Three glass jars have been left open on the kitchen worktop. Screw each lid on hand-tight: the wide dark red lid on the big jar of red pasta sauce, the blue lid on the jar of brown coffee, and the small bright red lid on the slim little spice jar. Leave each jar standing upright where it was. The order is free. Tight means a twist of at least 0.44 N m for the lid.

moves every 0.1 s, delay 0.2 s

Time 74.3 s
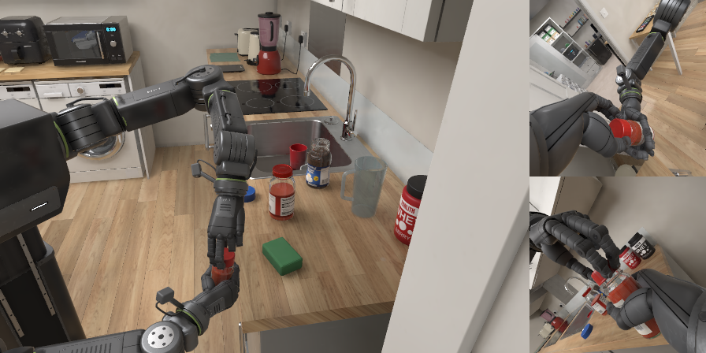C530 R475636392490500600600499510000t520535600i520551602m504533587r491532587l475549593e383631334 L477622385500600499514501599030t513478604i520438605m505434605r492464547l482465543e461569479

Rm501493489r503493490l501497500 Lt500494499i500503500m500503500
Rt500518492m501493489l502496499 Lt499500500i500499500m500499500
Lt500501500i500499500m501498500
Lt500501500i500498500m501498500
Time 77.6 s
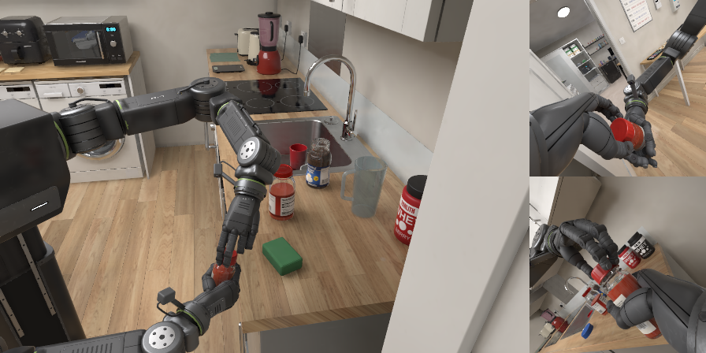C530 R475636392490500599599500510000t521536599i521553602m505527581r495526579l477543592e383631334 L479622385477595479512524596036t513485605i520437606m506437606r492466555l482467550e461578482

Lt502471491i499514496m499514494r500500497l500500498
Lt503469490i499515496m499515495
Lt503473492i499513497m499514496l501500498
Lt503473492i498514497m500515496r500500498l501499498
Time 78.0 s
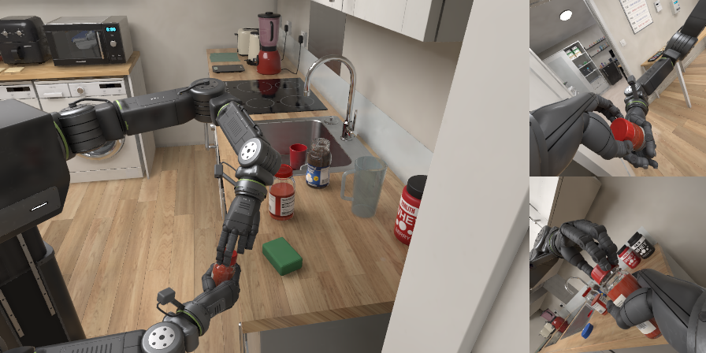C530 R475636392490500599599500510000t521536599i521553602m505527581r495526579l477543592e383631334 L479622385477595478512525596032t513484604i520439605m505438605r492466554l482467549e461578482

Lm500515495r500500498
Lr500500498l500500498
L498499500499503499500
L498499500498510497500i498514496r500500498l500500498
L498499500496516496500
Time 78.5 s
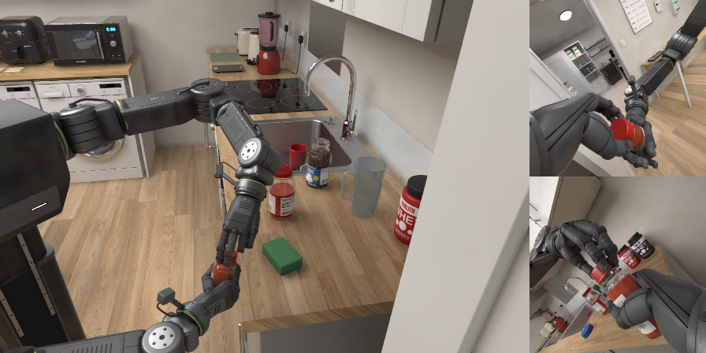C530 R475636392490500599599500510000t521536599i521553602m505527581r495526579l477543592e383631334 L479622385477595478512525596032t513483604i521440605m505439605r492466551l483467546e461578482

L499499500495520495500e507503485
L499499500495522495500t501470490i498515496r500499498l500499499
L498499500495522495500t499467487i498517495m500516494
L498499500495520495500t498464485i498519494m500517493l500499499
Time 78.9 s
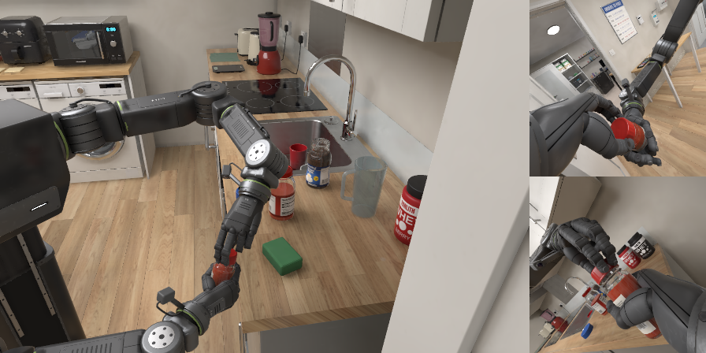C530 R475636392490501600600500510000t521536599i521553602m505527581r495526579l477543592e383631334 L479622385477595478533529590031t517483604i520440605m504440605r492466549l482466544e463580478

L497499501496518496500t496463484i498520493m500518493r499499499
Rl501498499 L497499501497514497500m501517493
Rl502497499 Lt493464484i499521493
Rl502496499 L498499500499504499500
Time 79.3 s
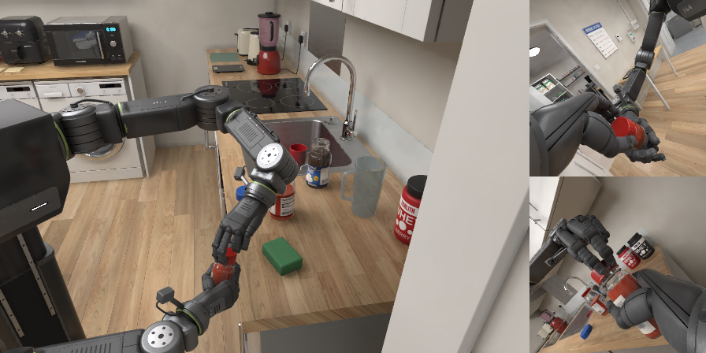C530 R475636392491501600600500509000t521536599i521553602m505527581r495526579l477543592e383631333 L479622385477595478551531580029t521482604i519439605m503441605r492465547l482465543e464581474

Ri500497499 Lt490464484r500499500
Rl502496499
hold
L497499501500502499500t488463484i498520494
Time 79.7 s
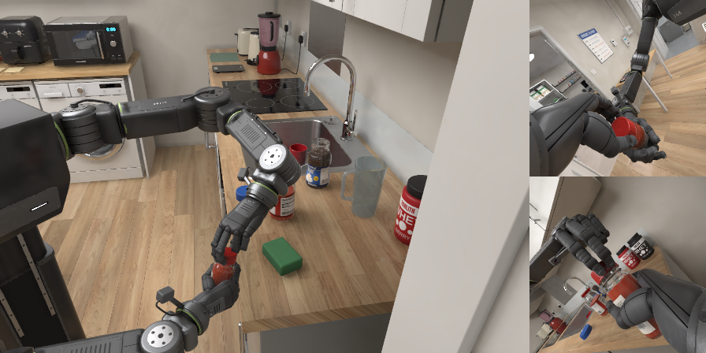C530 R475636392491501600600500509000t521536599i521553602m505527581r495526578l477541592e383631333 L480622385477595478554532578029t521482604i520439605m504441605r491464547l482465543e465581473

L497499501499508498500
L497499501497513497500
L498499500497512497500t488463483
L498499500
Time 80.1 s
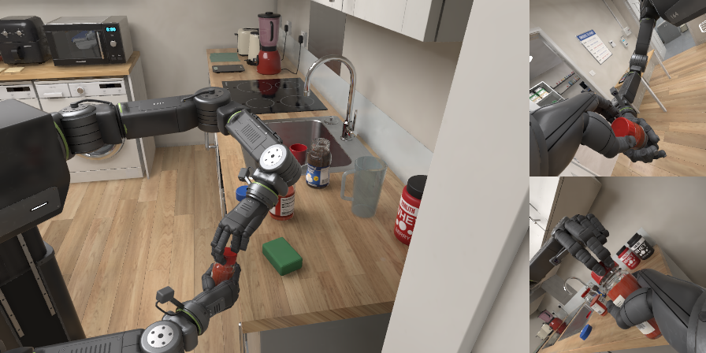C530 R475636392491501600600500509000t521537599i521553602m505527580r495526578l477541592e382631333 L479622385477595478558532575029t520482604i518439605m504440605r491464547l482465543e465581472

hold
hold
Rt499512494i500498499m500497496r501497496l502498499 Lt492471490i500516496m501514495
Rt500504499i500499500m500499499r501499498l501499500 Lt495490498i500505499m501505499
Rt500499500i500501500m500501500r500501500l500501500 Lt499500500i500501500m500501500
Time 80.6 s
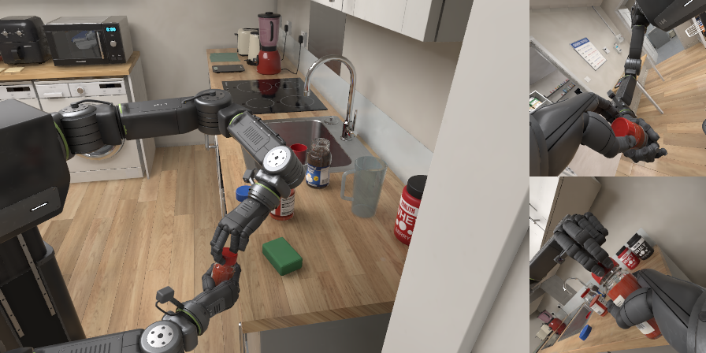C530 R475636392492501600600500509000t521537598i521553602m505527580r495525578l477540592e382631333 L479622385477595477563533570029t520482604i518439605m504441605r491464547l482465543e465582470

Rt500499500m500501500l500502500 Li500501500
Rt499500499i500502500m500502500r499502500 Lt491495500i502500500m502501500r500502508l500502507
Rt499500500i501502501m500502501r499502500l501502500 Lt492486498i501505499m502505498r500502507l500502506
Rt497491503i500508502m499514510r495512510l500509500 Lt495475494i500511498m501511497r500501504l500501503
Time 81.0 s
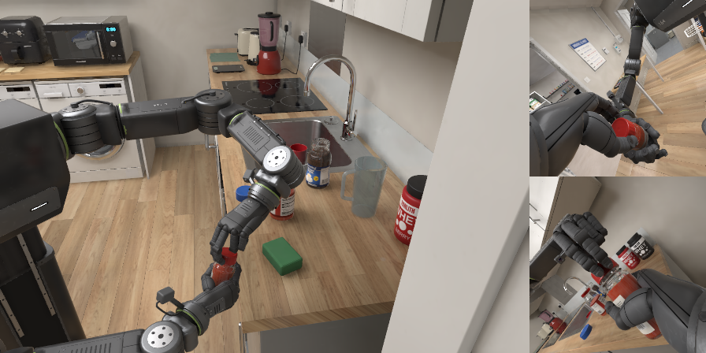C530 R475636392491501600600500509000t522534599i521554602m505528581r495526580l477542592e383631333 L479622385477595477564532570032t522483604i518438605m503440605r491464547l482465543e465582470

Rt493479505i498517503m498530519r494528517l501520499 Lt499466487i499517496m500518493r500500498l501499498
Rt491471504i498524502m499542519r496547518l503530498 Li499516496
Rt494472502i496525500m499534512r498535512l500527498 Lt501472490i499513497m500516494r500500498
Rt498482501m500524504r501527505l498521497 Lt500481495i498508498m500511496r500500498l500500498
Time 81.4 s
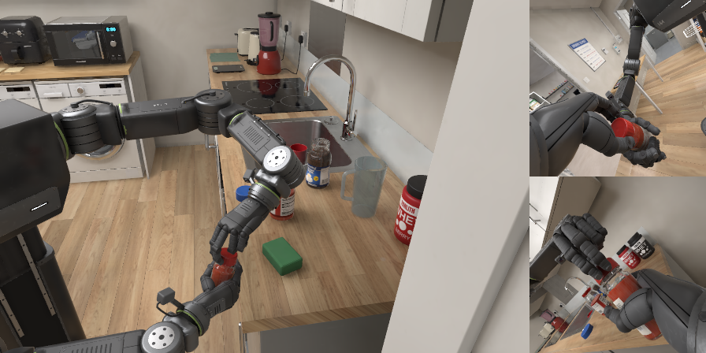C530 R475635391490500599599500510015t519525602i521564604m504542593r490539590l476552592e383631334 L479622385477595477564532569030t518481605i520439605m504438606r492466553l482467548e465582470

Rt500489500i498506499m500514501r501513501l499510497 Lt500487497i498505499m501508498r500500498
Rt500495500m500509500r501509500 Lt498491498i499503499m501506498r500500498l500500498
Ri500498501m500505500l501503499 Lt497492499m501505499r500499498
Ri500498501l500501500 Lt499489498m500507498l500499499
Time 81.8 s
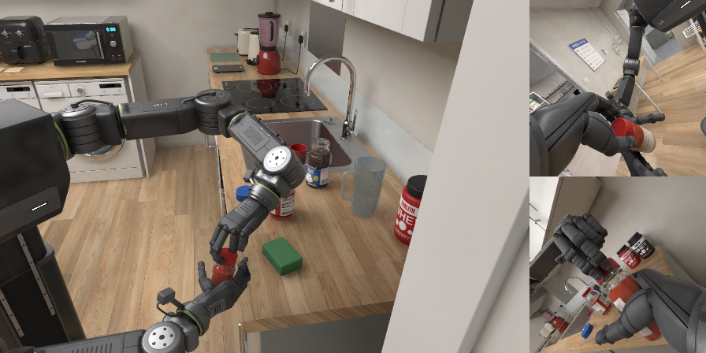C530 R475635392490500599599500510074t513497605i518588604m503580605r489580603l476581589e383631334 L479622385477595478565532569031t519481605i520438605m504438606r492466550l482466545e465582470

Ri500497501r500501500 Lt501484496i499507499m500510497r500499499
Rl500501500 Lt503481495i499507499r500499499
Lt502481495i499508499m500511497
Lt501481495m500511496l500499499
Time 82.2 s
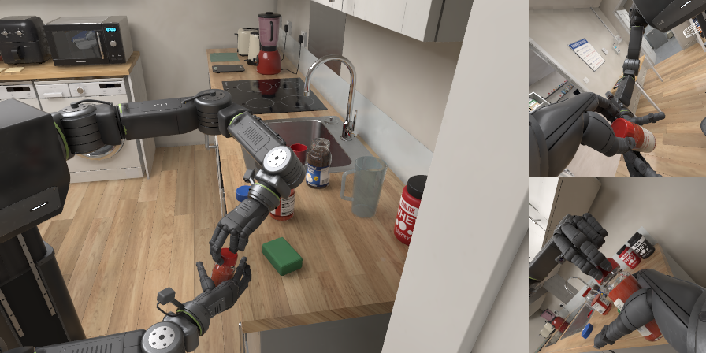C530 R475636392490500599599500510078t513494605i517586605m503584605r489584602l476583588e383631334 L479622385477595478565532569031t518482605i520438605m505438606r492465548l482466544e465582470

hold
hold
Lm500509497
hold
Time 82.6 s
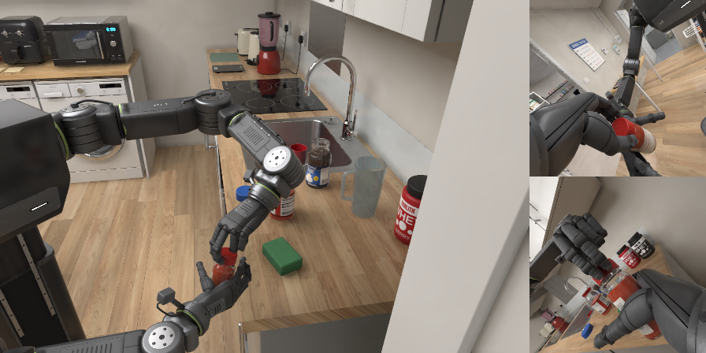C530 R475636392490500599599500510077t513494605i517584606m503584605r489585602l477583588e383631334 L479622385477595478564532569030t522482605i520439605m504440605r492464547l482465543e465582470

R499499493
R501499478 Lt498483496
R503499461 L498499504m501508497
R504499447 L499499514e497498509
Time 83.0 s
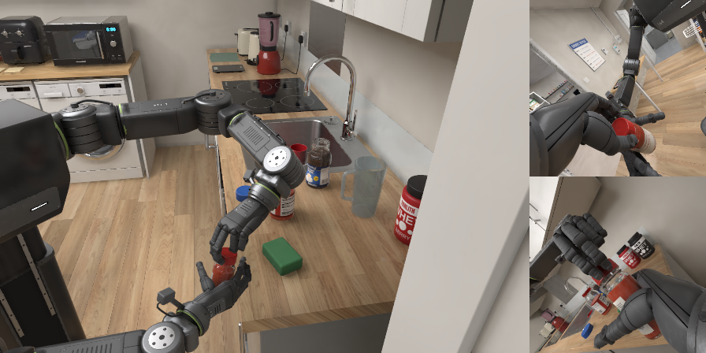C530 R476636390490500599599500510077t513494605i517584606m503584605r489585602l477583588e383630333 L479622385477595477564532569030t522481605i520439606m504440605r492464547l482465543e465582470

R501499443500503500500 L502500523501496500500e495497516
R495498448500510500500 L508500527502490499500
R486498457500517500500 L514500526502484498500t498482495i498508498m500509497
R475498467500521499500e448521464 L518501523502481498500t499480495i498509498m500510497
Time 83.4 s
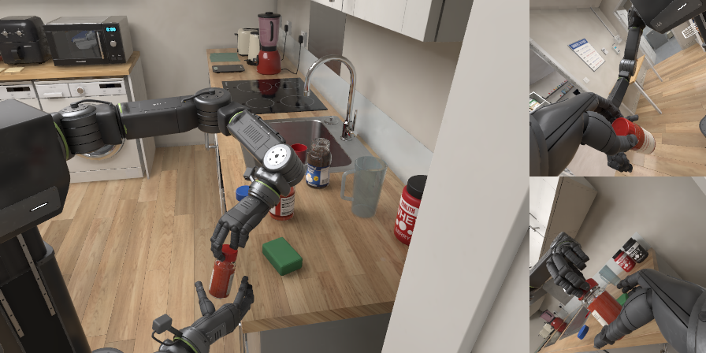C530 R477636376490500600600500510077t513494605i517584606m503584605r489585602l477583588e384628330 L480623388477595478564532570030t522482605i520439606m504440605r492464547l482465543e464581473

R466498475501523499500 L521501520503480498500t499483496i499508498m501508497
R460498481501523500500 L524502518503480498500m501509497
R459498484501523500500 L525503516503480498500
R458498486501523500500 L526503516503480498500t497483496
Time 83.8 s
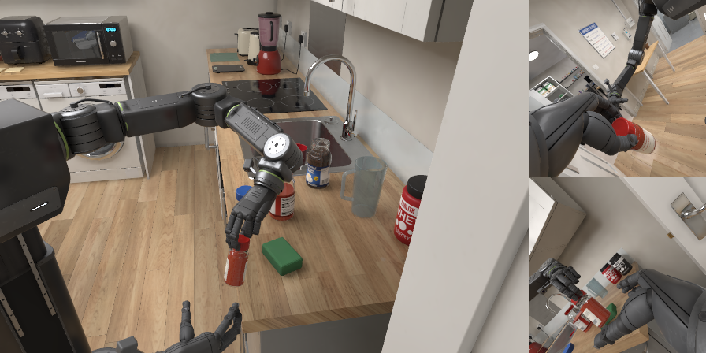C530 R471635363513501599599500487077t513494605i517584606m503584605r489585602l477583588e368633318 L486623397484596476549529582029t523481604i519439605m504440605r492464547l482465543e461581482

R458497486501523499500 L526503515503480498500t497480495i499509498
R458497487501523499500 L526502515503480498500t497478494i499510498m500511497
R459497487501522499500 L526502514503480499500t498476493i499511498m500512496
R459498487500522499500e463483480 L526502514504480499500
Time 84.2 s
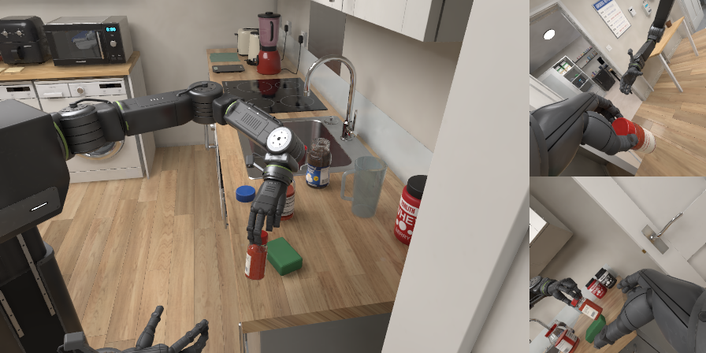C530 R457635357543501590590500457077t513494605i517584606m503584605r489585602l477583588e343633306 L497625403492597477526524593029t523481605i519439605m504440605r492464547l482465543e458582487

R459498487500522500500e465488488 L526503514504480499500t497478493m501511496e498496503
R459498487500523500500e465495494 L527503514503479499500t497479494
R462498488501522500500e469499499 L526502514503479499500t497480495i499510498m501510497
R467499490501519500500 L526502514503479499500t496481495
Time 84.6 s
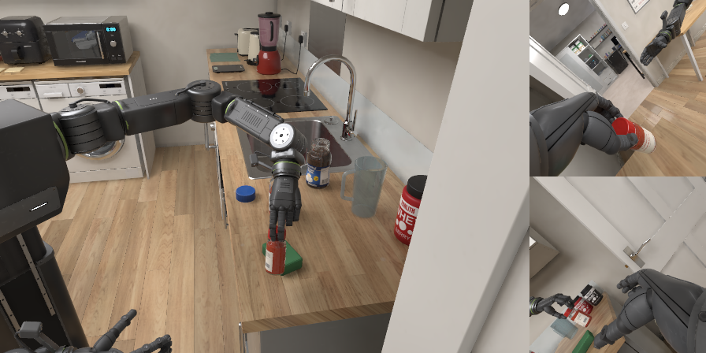C530 R444634351566501575575500434077t513494605i517584606m503584605r489585602l477583588e331628300 L507626407498598480503520598029t524480604i519438605m504440605r492464547l482465543e457581489

R476499492500514500500 L526502514504480500500t496482495i499509498m501509497
L527502513504480500500t496483496i499508498m501508497
R495500498500503499500 L527502513504480500500t497484496
L528502513503480500500
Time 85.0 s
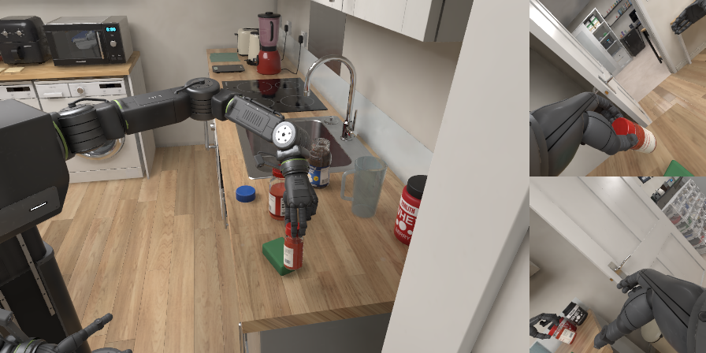C530 R434634348580501560560500420077t513494605i517584606m503584605r489585602l477583588e323628301 L517628412502599484479516596029t523481605i519438605m504440606r492464547l482465543e457580489

L527502513503480500500t497483496m500509497
L527502514503479500500t497482495i499509498m500510497
L526502513503479501500t498481495e505492490
R498499500 L527502513503479501500
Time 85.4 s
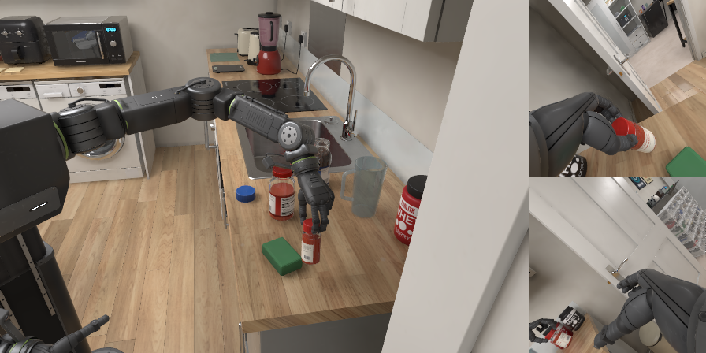C530 R434634347581500558558500419077t513494605i517584606m503584605r489585602l477583588e323628301 L526629416504599488460513591030t523481605i519438605m504439605r492464547l482465543e457580488

L527502513504480501500t498480494
L527502513504480501500
L527502514503480501500
L527502514503480502500i499510498m501511496
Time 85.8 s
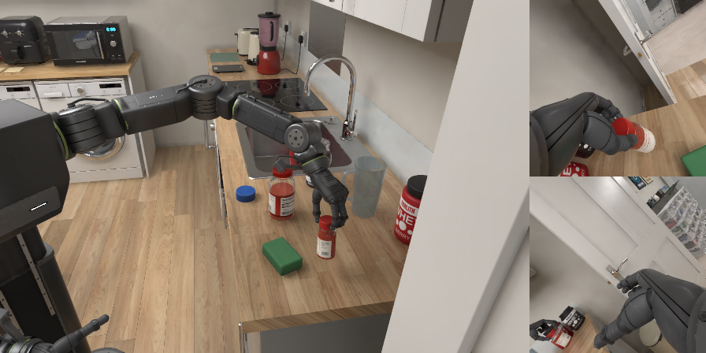C530 R434634347581500559559500419077t513494605i517584606m503584605r489585602l477583588e323628301 L536630422505600493436508577029t523481605i519438605m504439606r492464547l482465543e460577484

L527503514503480502500t497480494
L527504513503479502500
L527505513502479502500
L526508512502479502500
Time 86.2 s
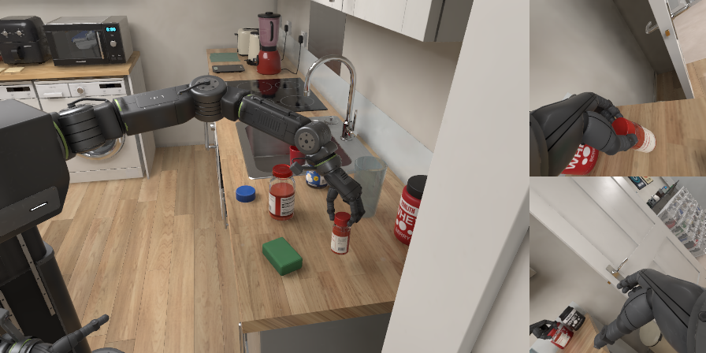C530 R434634347581500559559500419077t513494605i517584606m503584605r489585602l477583588e323628301 L546632427503600497420504560029t523481604i519438605m504439605r492464547l482465543e463577477

L524512512502482502500
L521516510502487501500
L516519508
L509519505
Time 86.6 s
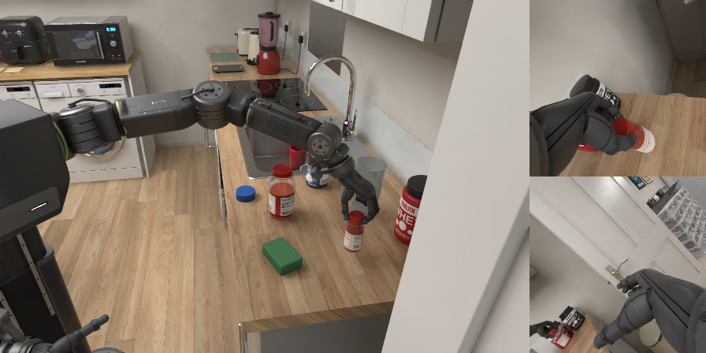C530 R434634347581500559559500419077t513494605i517584606m503584605r489585602l477583588e323628301 L555635431500600499409501542029t523481604i519438605m504439605r492464547l482465543e465578469

L504518503
L500515501
L498511500t497485496i499508498m501509497r500499499
L498506499
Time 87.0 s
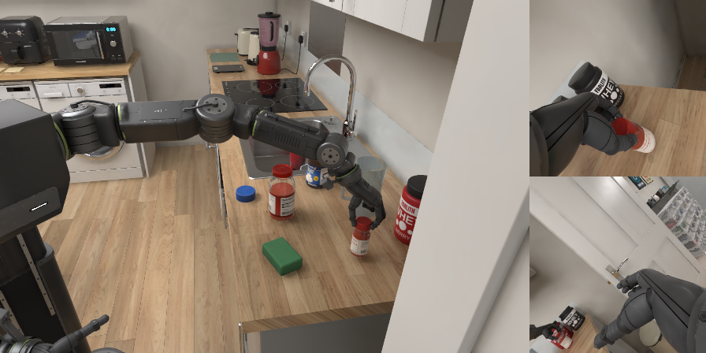C530 R434634347581500559559500419077t513494605i517584606m503584605r489585602l477583588e323628301 L560641433500600500407500536029t523481604i519438605m504439605r492464547l482465543e467584462

hold
Lt497482496i499508499
Lt497480495i499509499m500510497
hold
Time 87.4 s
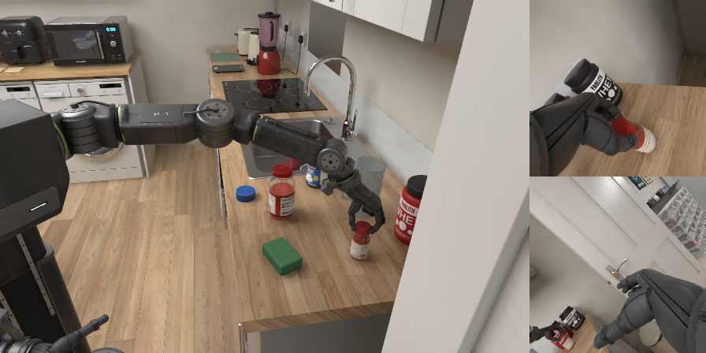C530 R434634347581500559559500419077t513494605i517584606m503584605r489585602l477583588e323628301 L560644433500600500407500536030t523482604i519439605m505440605r492464547l482465542e468586461

Lt497479494i499510498
Lt497477493i499511497m500511496
Lt497476493m501512496
R500500501 Li499511497
hold
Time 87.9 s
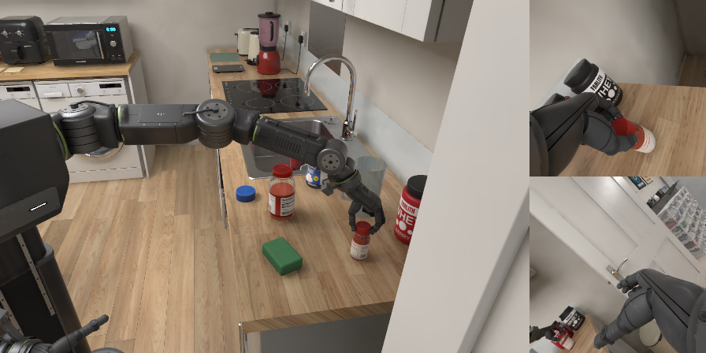C530 R434634347581500559559500419077t513494605i517584606m503584605r489585602l477583588e323628301 L560645433500600500407500536029t523481604i519439605m504440605r492464547l482465542e468586461

Lm500512496
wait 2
Lt498487497i499506499m501507498
L498499500t500499500i500501500m500501500
Lt500501500i500499500m500499500
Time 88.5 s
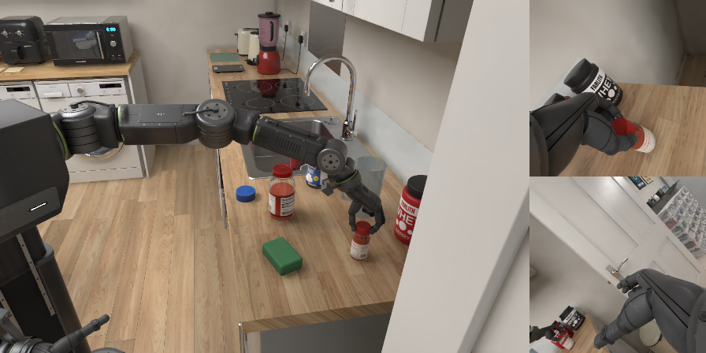C530 R434634348581500559559500419077t513494605i517584606m503584605r489585602l477583588e323629301 L560645433500600500407500536029t523481604i519439605m504440605r492464547l482465542e468586461

Lt500501500i500499500m500498500
Lt499501500i500498500m500498500
Lt499502500i500498500m500497500
Lt496509500i500491500m501493500r500501501l500501501
L498498500t493514500i500487500m501488500r500502505l501502503
